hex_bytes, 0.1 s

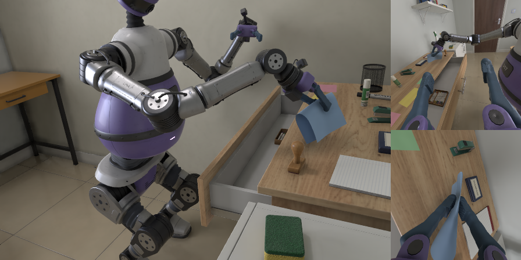R 344 344 879, 74 67 -1, 40 -45 -79, 2. L 197 210 1395, -18 9 -98, -98 -11 17, 100. Camera 594, -3 41 91, 100 8 0

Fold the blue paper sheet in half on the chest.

7FF7F77F782389F6A5F14800800800800800800000
